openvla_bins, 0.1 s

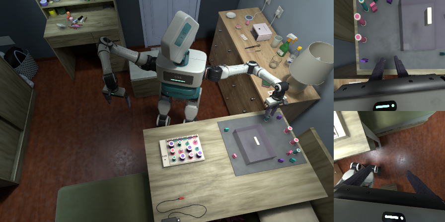R -322 -50 1334, 1 50 86, -98 -19 12, 128. L 733 28 1412, 7 69 72, -96 25 -15, 36. Base. Camera 1375, -1 -50 -86

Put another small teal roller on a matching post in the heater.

128 128 128 128 128 128 255 137 126 138 128 128 128 72 128 128 128
